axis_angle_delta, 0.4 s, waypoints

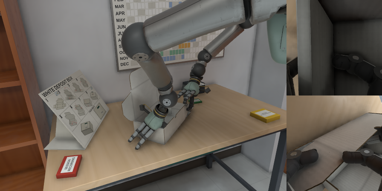R 474 -130 77, -5 70 -72, -6 71 70, 32, tips 0 -31 129, 23 102 129, 0 18 122, -23 103 129. L 558 110 8, 47 11 -87, 1 -99 -12, 5, tips 0 6 125, 23 -87 142, 0 -17 132, -23 -87 140. Base. Camera 46 733 511, 60 -72 -35, -78 -62 -6

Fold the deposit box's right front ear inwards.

right position: 0.2 6.7 -0.3; rotation: -0.12 0.94 -0.32 3.7; gripper: 5.3; thumb: 0.0 0.0 0.0; index: 0.0 0.0 0.0; middle: 0.0 2.2 1.3; ring: 0.0 0.0 0.0
left position: -0.4 -1.1 -0.6; rotation: -0.74 -0.36 -0.57 3.7; gripper: 0.0; thumb: 0.0 -0.6 -0.4; index: 0.0 -0.2 -0.1; middle: 0.0 3.1 -2.0; ring: 0.0 0.4 0.2
base: 0.0 0.0 0.0
